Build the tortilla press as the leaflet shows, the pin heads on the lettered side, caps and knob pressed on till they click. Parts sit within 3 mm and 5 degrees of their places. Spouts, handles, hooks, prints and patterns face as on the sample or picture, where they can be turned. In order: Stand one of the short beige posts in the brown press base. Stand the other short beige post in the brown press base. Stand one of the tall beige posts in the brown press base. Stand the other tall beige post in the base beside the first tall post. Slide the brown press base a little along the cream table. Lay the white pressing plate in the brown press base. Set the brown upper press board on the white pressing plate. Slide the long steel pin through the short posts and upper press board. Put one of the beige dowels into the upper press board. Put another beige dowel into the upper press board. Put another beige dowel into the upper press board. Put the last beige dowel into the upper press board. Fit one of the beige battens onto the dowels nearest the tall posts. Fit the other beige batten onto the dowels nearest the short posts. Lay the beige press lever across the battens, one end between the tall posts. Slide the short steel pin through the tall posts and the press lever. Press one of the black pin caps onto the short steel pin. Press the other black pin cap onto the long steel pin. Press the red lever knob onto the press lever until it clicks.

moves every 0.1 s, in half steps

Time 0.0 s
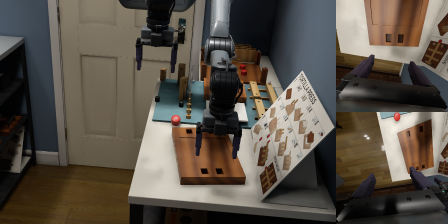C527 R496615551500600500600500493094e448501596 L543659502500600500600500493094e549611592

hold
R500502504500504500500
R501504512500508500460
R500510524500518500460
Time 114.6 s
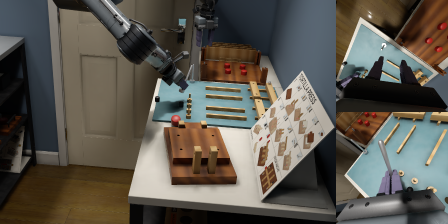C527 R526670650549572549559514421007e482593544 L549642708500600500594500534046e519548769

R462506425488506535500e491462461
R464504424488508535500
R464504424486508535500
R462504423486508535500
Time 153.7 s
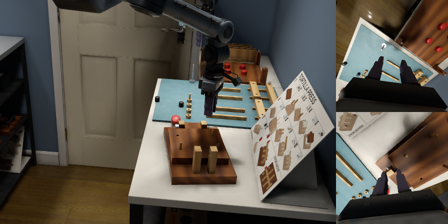C527 R544661575500600500460500408027e490556538 L549642708500600500594500534046e519548769

R483500599e533504540
R483500597500498502500e531502544
R485500597500496502500e529508546
R483500597e532510552
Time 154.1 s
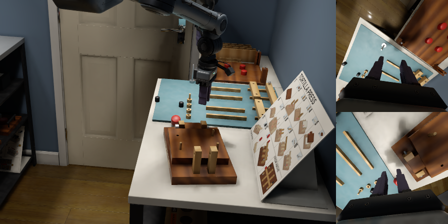C527 R541661597500600500462500407027e497558547 L549642708500600500594500534046e519548769

R483500599500498500500e528508552
R485500599502498500500e530508560
R483500597500496500500e529510564
R485498597500496500500
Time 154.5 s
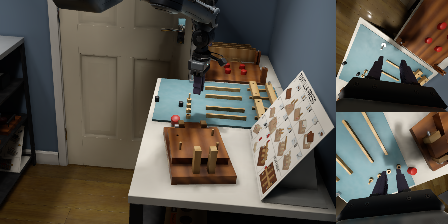C527 R538660616500600500464500407027e503559560 L549642708500600500594500534046e519548769

R483500597
R485500597500498500500
R485502597500496500500
R485504593
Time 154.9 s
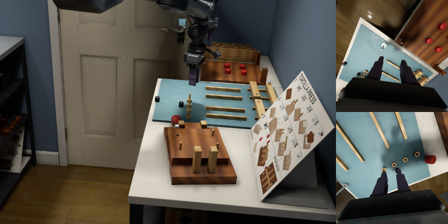C527 R534661638500600500466500406027e508562577 L549642708500600500594500534046e519548769

R487522571500498500500
R491540545
R495540520
R498532506
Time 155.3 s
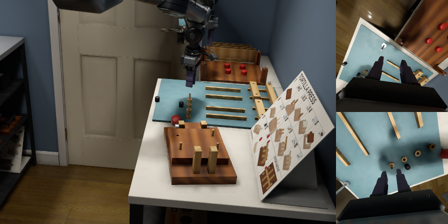C527 R532668650499600500467500406027e508568588 L549642708500600500594500534046e519548769

R502518500
R500506500
hold
hold
R502512500
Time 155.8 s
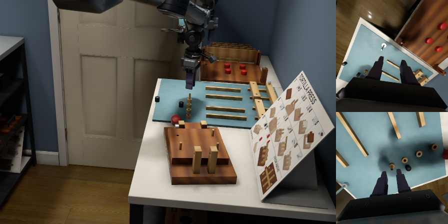C527 R532670649500600500467500406027e508569588 L549642708500600500594500534046e519548769

R502526498
R500542498
R500552500
R500544500
